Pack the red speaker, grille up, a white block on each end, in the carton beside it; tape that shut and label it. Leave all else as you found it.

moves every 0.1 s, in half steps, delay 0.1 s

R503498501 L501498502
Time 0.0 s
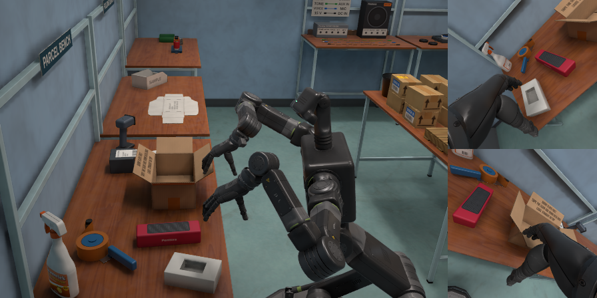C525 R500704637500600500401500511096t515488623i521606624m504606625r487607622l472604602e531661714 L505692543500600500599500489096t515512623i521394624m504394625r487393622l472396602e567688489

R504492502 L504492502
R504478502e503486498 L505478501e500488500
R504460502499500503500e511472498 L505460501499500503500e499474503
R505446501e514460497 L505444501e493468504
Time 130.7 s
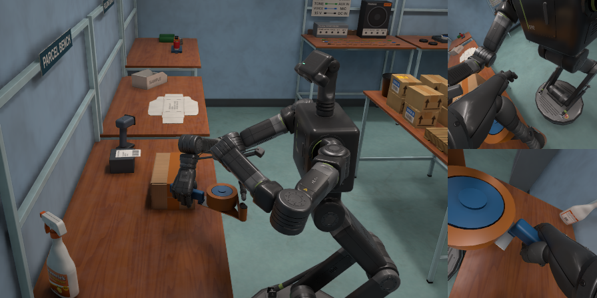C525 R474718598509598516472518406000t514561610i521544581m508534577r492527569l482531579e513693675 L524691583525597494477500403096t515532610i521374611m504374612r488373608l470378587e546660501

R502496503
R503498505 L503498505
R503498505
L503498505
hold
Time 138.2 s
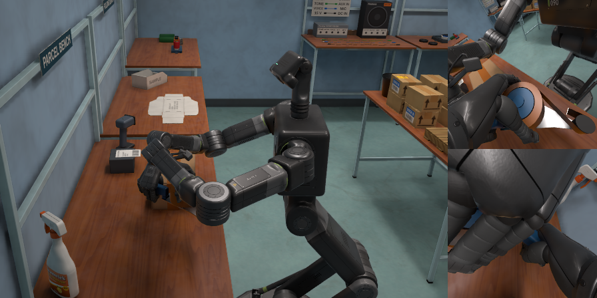C525 R443718605511599513461516409000t514561610i521544581m508534577r492527569l482531579e494691676 L472700593524597491466499406096t515520618i521390622m504389623r487390620l472393600e495664516

Lt500496503i500501500m500505502r500506501
Lt500495503i500500499m500504501r500506500l501503502
Lt500494503i500499499m500499500r500506500l501503501
Lt500484503i500508503m500504500r500502500l501500500
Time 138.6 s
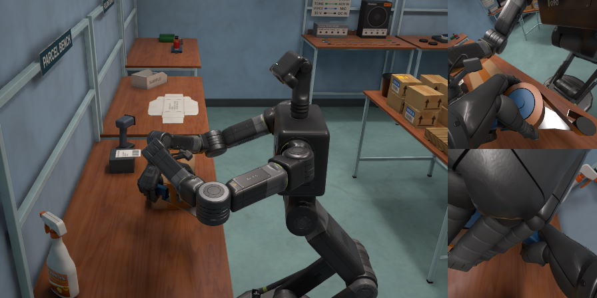C525 R443718605511599514460517410000t514561610i521544581m508534577r492527569l482531579e494691676 L472700593524597491466499406096t515517621i521392622m504393625r487397622l472399604e495664516

Lt500468504i499517505m500510501l500498499
L501498502t501457502i499524505m500516501r501504501
Lt499461502m500517502r501509502
Rr500502498l503499495 Li499524505r501511502
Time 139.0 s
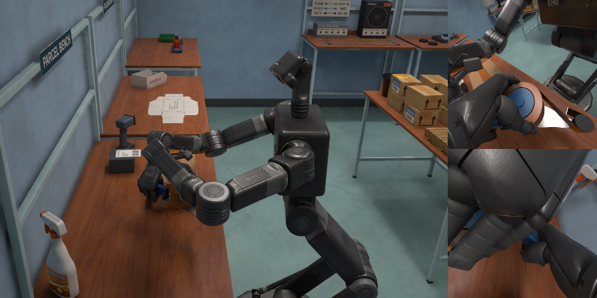C525 R443718605510599513461516409000t514561610i521544581m508534577r492527569l482531579e494692676 L471700593524597491466499406096t516509623i521393623m504392625r487396621l473399604e495663516

Rm502500493 Lt498464501i499523505m500518502
Rl504499495
Rl504499494
hold
Rt495486509i500499505m499503510r499503511l498506509 Lt496464501
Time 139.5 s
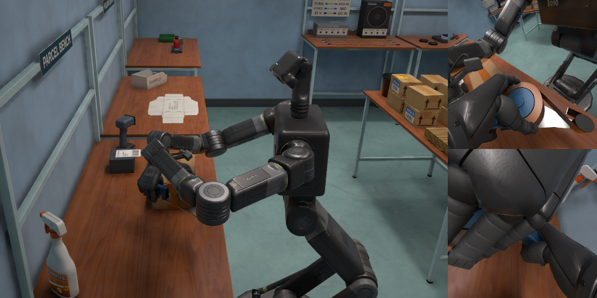C525 R443718605510599513461516409000t515561610i521544581m508534577r493528569l482531578e494692676 L471700593524597491466500406096t517509623i521393623m504393625r487397621l473399604e495664516

Rt496473510i500504508m499504511
Rt495471508i500505508m499505511r498503511l497506509
Rt494468504i500507508m499506511r497505511l497507508
Rt501469503i501507508m498507510r497505511l498509508
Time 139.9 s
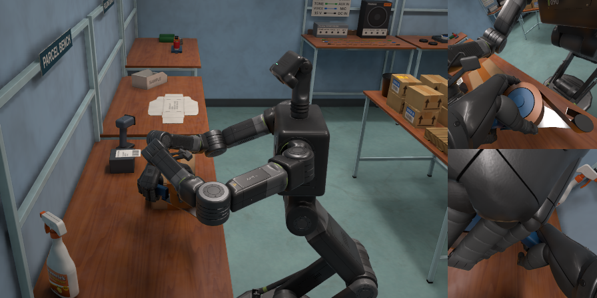C525 R443718605512598513461517410000t511535620i521548589m507538588r491529580l478537588e494691676 L471701593524597490466499406096t516509623i521393623m504392625r487396621l473399604e495664516

Rt503477502i500508508m498507510r498506511l497509508
R502502503501500502500t507489502i500509507m499508510r500507511l495508506
Rt508498502i500505506m499509510r501508510l494510506 Lt497465501m501518501r502511502
Rt507501502i500501504m500510509r500509510l494511505
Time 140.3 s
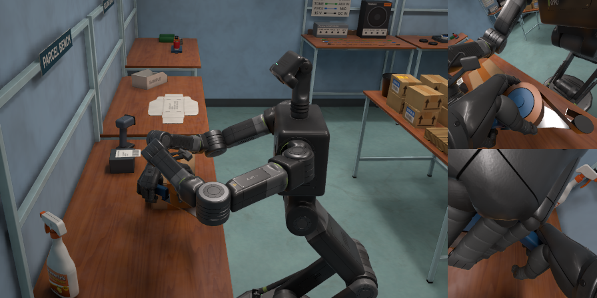C525 R443718605511598513461517410029t515508623i522558599m505547601r489537595l474549598e494691676 L471701593524597491466499406096t515509623i521393623m504392625r487396621l473399604e495664516

Rt505501501i500499504m499511509r500510509l494511504
Rt503500501i500499504m500512508r499511509l497508503
Rt502499500i500500504m500513507r500512508l499506503
Rt501500500i499502504m500514506r500513507l500504502
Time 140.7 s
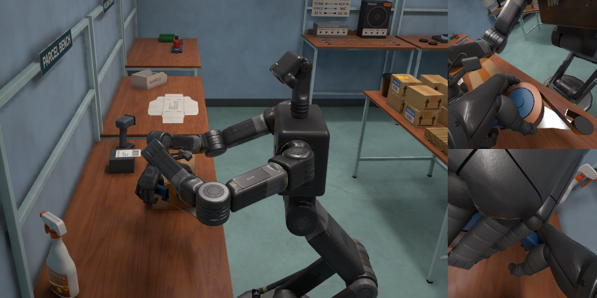C525 R443718605511598514461517410036t522509625i522558605m505561613r489550607l467561603e494691676 L471701593524597491466499406096t514509623i521393623m504392625r487396621l473399604e495664516

Rt500496499i500493501m500496502r500496502l503498502
Ri500495502m500502504r499509505l501505502
Ri500507505m500513504r500514505l502501502
Rt500498500i499512506m500515505r500514505l501503502
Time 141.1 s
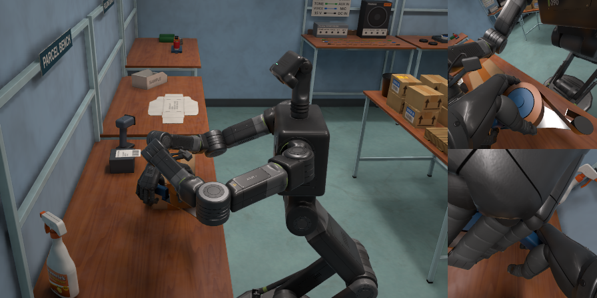C525 R443718605511598514461517410040t522506624i522554609m505567619r488559614l469565607e494691676 L471701593524597491466499406096t514509623i521393623m504392625r487396622l473399604e495664516

Ri499511505m500514503r500515504l502502502
Ri500506504m500508503r499515503l501504501
Ri500504503m500507502r499514502l501505501 Lt500466501r502511502
Ri500504503m500504502r499510502l502505501
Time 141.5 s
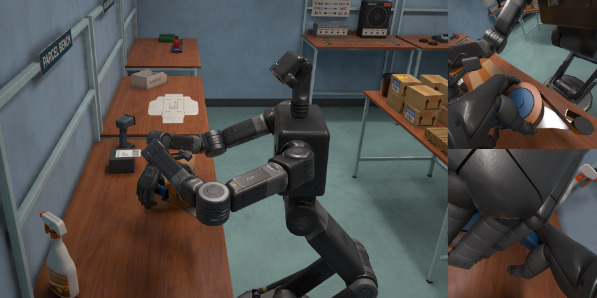C525 R443718605511598514461517410057t522504624i521568616m504585624r488580620l470569609e494691676 L471701593524597491466499406096t513509623i521393623m504392625r487396622l473399604e495664516

Ri500504503r500506501l502504501
Ri500504503l502504501
Ri500504503l501504500
Ri500504502l501505500
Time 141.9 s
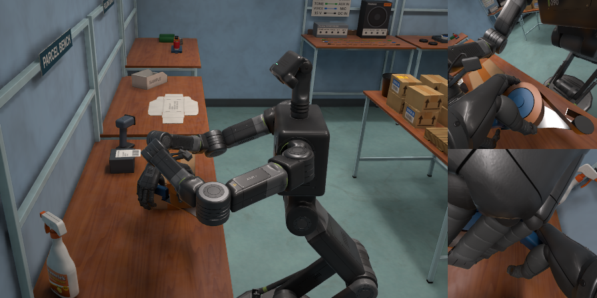C525 R443718605511598514461517410061t522504624i521573620m504588625r488588621l472575610e494691676 L471701593524597491466499406096t515509623i521393623m505392625r487396622l473399604e495664516

Ri500505502l500504500
Ri500505502
R500488500t493498500i500514504m500503500r500503500l500511499
R497472499t493493500i500517503m500509500r500509500l500518496
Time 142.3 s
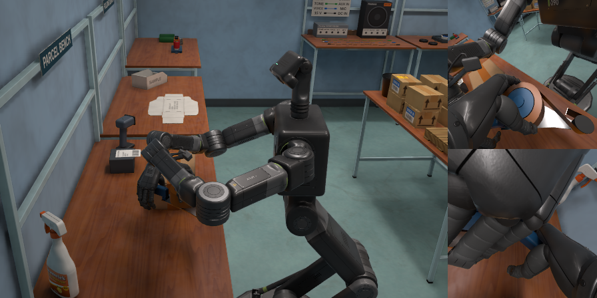C525 R443718605511598514461517410065t522504624i521580623m504588625r488588621l473580610e494691676 L471701593524597491466499406096t515508623i521393623m505392625r487396622l473399604e495664516

R492452498t495493500i500512501l500516496e484464493
R484438500i500507500e476438498
R475428501e472418500
R470422504500502500500e476410498 Lt498467501m499519501
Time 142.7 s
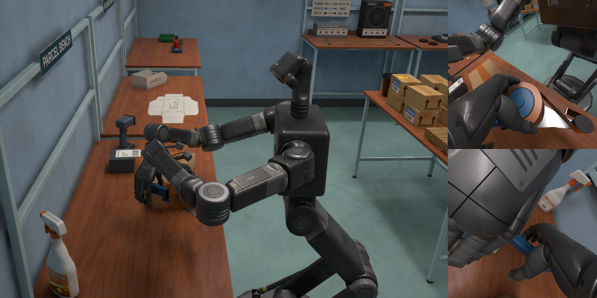C525 R440709605511598514461517410085t515497624i521596625m504597625r488597621l473597606e491685675 L471701593524597491466499406096t515509623i521393623m505392625r487396622l473399604e495664516

R467420503e480406493
R467418503e485404486
R476436502e491426484
R489462502e497458490
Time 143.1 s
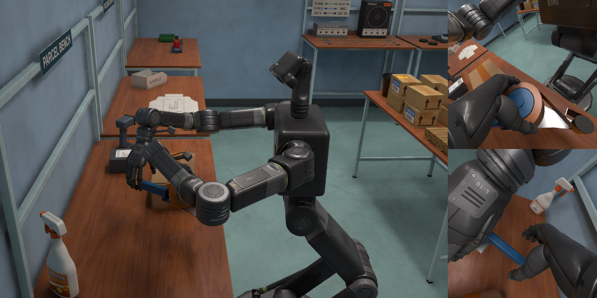C525 R433694605512598514460517410085t515497624i521597625m504597625r488597621l473597606e487667674 L471701593524597491466499406096t515509623i521393623m504392625r487396622l473399604e495664516

hold
R502498503 Lt497467502i499522505r503512502
hold
R505496509498502501500t500503500i500497500m500497500r500496500l500497501 L498496501500496500500
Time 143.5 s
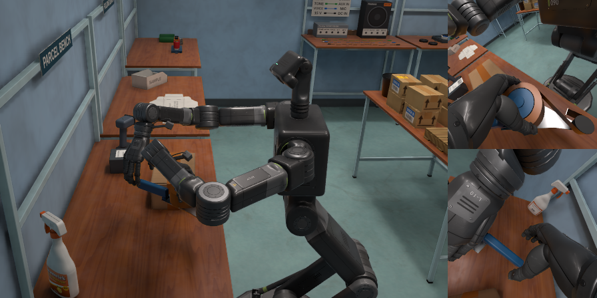C525 R432691605511598514460517410085t515497624i521597625m504597625r488597621l473597606e487662673 L471701593524597491466499406096t515510623i521394624m504393625r487397622l473399604e495664516

R518482543499512505500t500509500i500492500m500492500r500491500l500492503 L477504492501474502500
R533466585496522509500t500512500i500488500m500488500r500487500l500488502 L453514486501448502500i499520504m501517501r502510502
R542456614493530511500t500512500i500489500m500488500r500487500l499488501 L435520480501430502500
R547456618491532512500t500511500i500489500m500488500r500488500l499491499 L433522481501428502500e528500468
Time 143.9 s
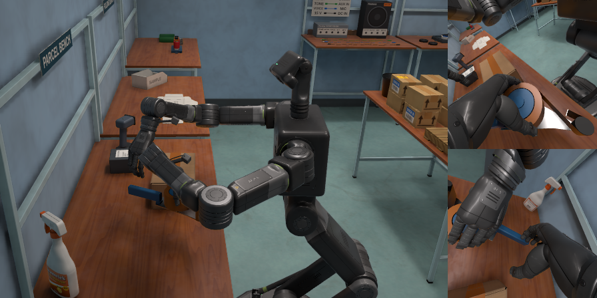C525 R436687615508599511451514414065t515507624i521587626m504587625r488586621l473584610e487664684 L465703591526597497488500401096t514512623i521394624m504393626r488397622l473399604e497664513

R548454620491534512500t500511500i500488500m500488500r500488500l500491499 L431522477499426503500
R547456618493534511500t500510500i500489500m500490500r500495500l500496500 L431522477499428503500
R547460618493534511500t500504500i500495500m500495500r500495500l500497500 L431522477501426502500
R545466619493534511500t500503500i500497500m500497500 L432522479502426503500
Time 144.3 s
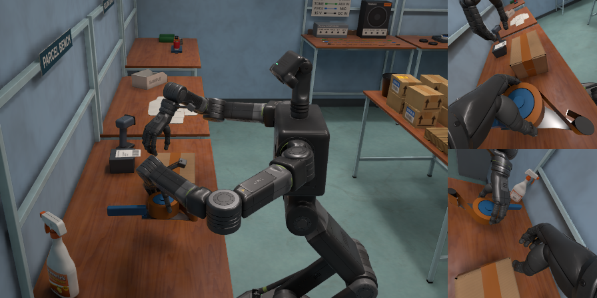C525 R444679637501600504432504427039t515519625i521573626m504573625r488574621l472575609e494667709 L451708587524597509536500407096t514512623i521394624m505393626r488397622l473399604e502665507

R546476621493534511500i500498500e572502606 L433522481499426503500
R547482623493534511500t500510498i500493499m500496499 L433522481499426503500
R548492620493532511500t500502500i500498500m500499500 L433520481499428503500
R548500620494534513500i500501500 L433522481499428503500e495488503
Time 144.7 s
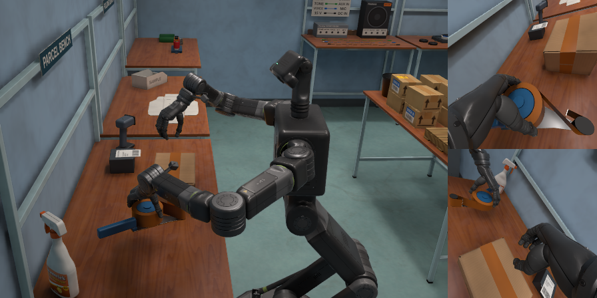C525 R453675660493600499417494444029t515525624i521568625m504570625r488571621l472574609e509668730 L437713583516597520577500436096t514512623i521394624m505393626r488397622l473399604e505665505

R548510620494534513500 L433522481499426503500t499466502i499519504m499518501r502509502
R546516621493534511500 L433522481499426503500
R547520623493534511500 L433522481499426503500
R548522620494534513500 L434522482499426503500
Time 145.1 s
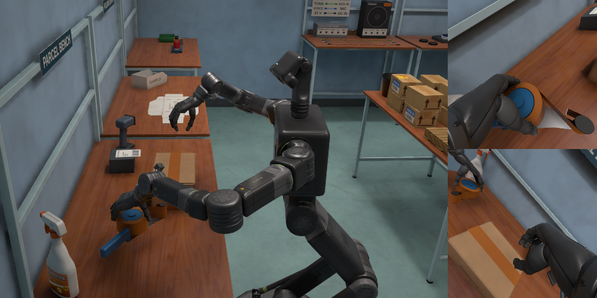C525 R462677684484599497408484465032t515523624i521571625m504570625r488571621l472574609e531669748 L424719579504597525598501480096t515510623i521394624m504393626r487397623l473399604e503664507

R548524620494534513500 L433522481499426503500
R547522614493532511500 L433520481499426503500
R533514578495522507500 L432520481499426503500
R517504534 L432522481498426501500e449514580
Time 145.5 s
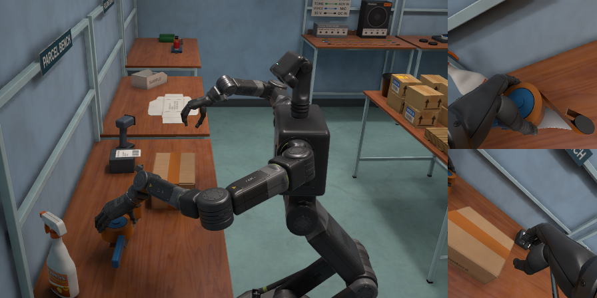C525 R470682707475597497404475488033t515523624i521571625m504570625r488571621l472574609e564660757 L410724576491597524596502529096t515510623i521394624m504393626r487396623l473399604e496668515

L429524481498426501500e450512589
L429522481498426501500e450512602
R499498498 L435522484498430501500t497468502i499521505m500520502e455516614
L441516485498434501500e460514627
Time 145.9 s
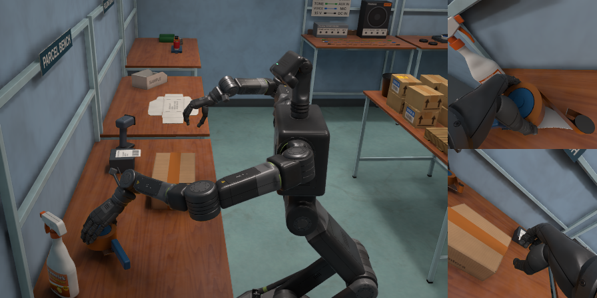C525 R471683709474597497404474489033t515523624i521571625m504570625r488571621l472574609e571655758 L395730572480596517570502571096t515509623i521394623m504393626r487397623l473399604e487671531

L459512489498450501500e472510608
L480502493498472501500
L498496497
hold
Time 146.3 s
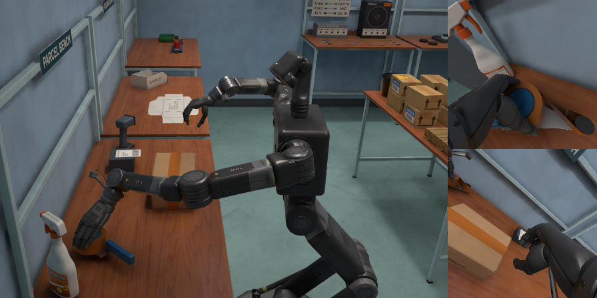C525 R471683709474597497404474489033t515523624i521571625m504570625r488571621l472574609e571655758 L388732570476596511547502588096t515511623i521393624m504393626r487397623l473399604e482673550

hold
hold
hold
L502494499
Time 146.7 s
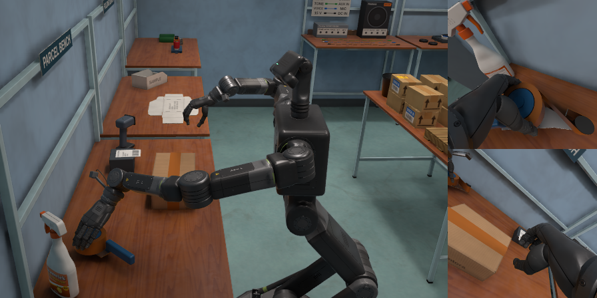C525 R471682709474597497404474489033t515523624i521571625m504570625r488571621l472574609e571655758 L388732570476596510547502588096t515511623i521393624m504393626r487397623l473399604e482673550

R502498496 L502492496
hold
hold
hold
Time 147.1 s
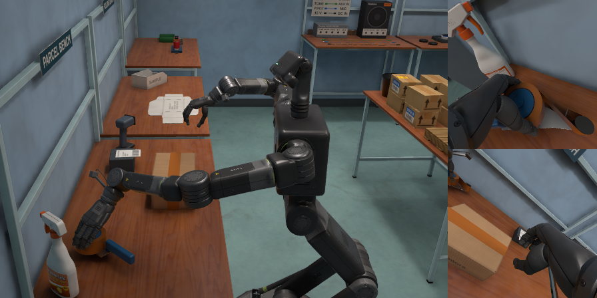C525 R471682708474597497404474489033t515523624i521571625m504570625r488571621l472574609e571655758 L388732570476596510547503588096t515511623i521393624m504393626r487397623l473399604e482673550

L504514495501498497500
L503532494501498495500
L504538495501498495500
R501498497 L502524499
L503512498
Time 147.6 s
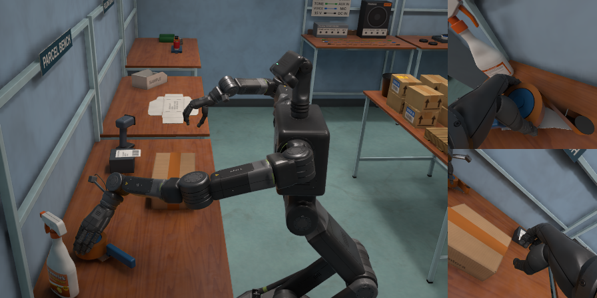C525 R471682708474597497404474489033t515523624i521571625m504570625r488571621l472574609e571655758 L388737569478597511547501589096t515511623i521393624m504393626r487397623l473399604e482676553

hold
hold
hold
hold
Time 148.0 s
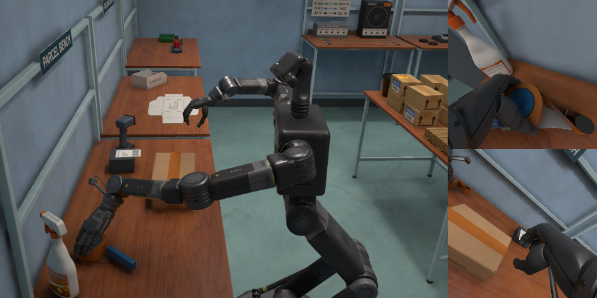C525 R471682708474597497404474489033t515523624i521571625m504570625r488571621l472574609e570656758 L388739569478597511546501589096t515511623i521393624m504393626r487397623l473399604e482677553

Lt498483503i500510503m500510501r501504501
L502500499500498500500t501500500i500501500m500500501r500500501
Lt500501500i500499500m500499500r500499500l500499500
Lt500501500i500499499m500499499r500499499l500498499
Lt500501500i500499499m500498498r500498498
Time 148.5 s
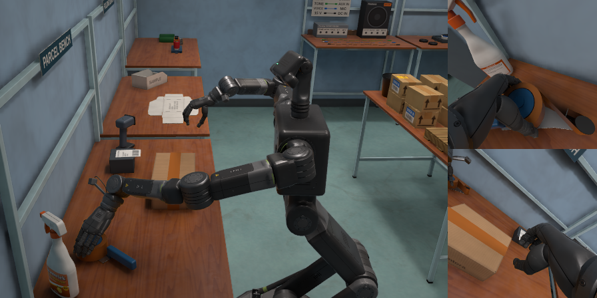C525 R471683708474597497404474489033t515523624i521571625m504570625r488571621l472574609e570656758 L389739569478597511546501589096t515515622i521390623m504391626r487395623l473399604e482677554

L501500497i500498498m500497498r500497498l500497498
L501498497t500507497i500492495m500492495r500491495l500494496
L501494497t500514492i500487491m500490492r500486492l500489492
L502482499t501517489i500485489m500488490r500481487l498484488
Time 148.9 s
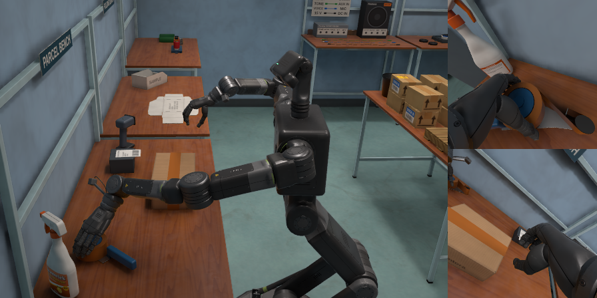C525 R471683708474597497404474489033t515523624i521571625m504570625r488571621l472574609e570656758 L388739569478597511545500589096t515519620i521386619m504386622r487389619l473396602e482677554

L502472499t500512490i500488490m500488490l497484486
L502476499t499505494i500494495m500493494r500493495
Lt499501498i500499500l499495495
Li500502502
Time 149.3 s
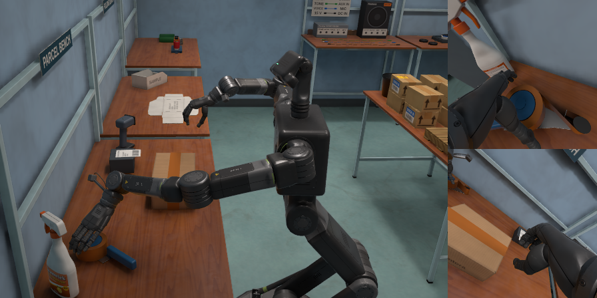C525 R471682708474597497404474489033t515523624i521571625m504570625r488571621l472574609e570656758 L388735569478597511546501589096t515534609i521372608m504373611r487373608l470378588e482675553

hold
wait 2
L502498496
L502500496
hold
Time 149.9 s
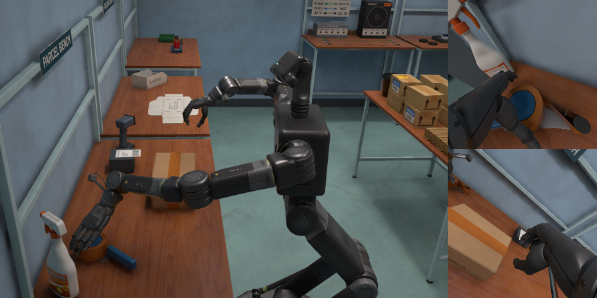C525 R471683708474597497404474489033t515523624i521571625m504570625r488571621l472574609e570656758 L388735569478597511546501589096t515533610i521374610m504373611r487373608l470378587e482675553

hold
L501498497
hold
hold
R467528514499500510500 L505464497t500495504i500505504m500505504r500506505l501505505
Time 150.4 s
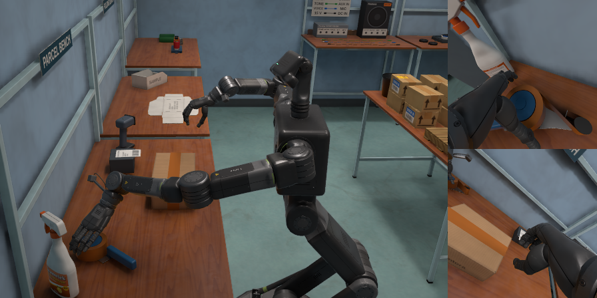C525 R471683708474597497404474489033t515523624i521571625m504570625r488571621l472574609e570656758 L388736569478597511546501589096t515533610i521374610m504373611r487373608l470378587e482675553

R432558530498500517500 L510430494500504500500
R413578538498500520500 L530414488497516502500i500505504m500505504r500507505l501504504e511456418
R416572534498498520500 L552428482492528502500i500505504m500505504r500507504l501503503e525460391
R418570533499498522500 L575436471490538503500t500498501i500505504m500505504r500507504l500503503e540466373
